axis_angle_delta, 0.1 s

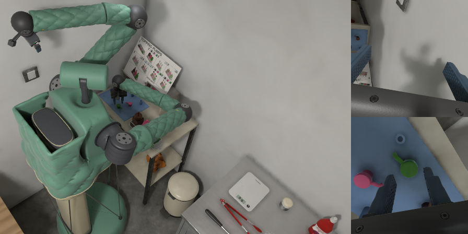R 471 296 64, 0 0 -100, -90 43 0, 43. L 8 365 748, 23 51 -83, -12 86 50, 110. Base. Camera -418 -879 1713, 52 38 -76, 72 -68 15

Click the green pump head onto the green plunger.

right position: 0.0 0.0 0.0; rotation: -0.02 0.02 1.00 2.5
left position: 0.0 0.0 0.0
base: 0.0 0.0 0.0
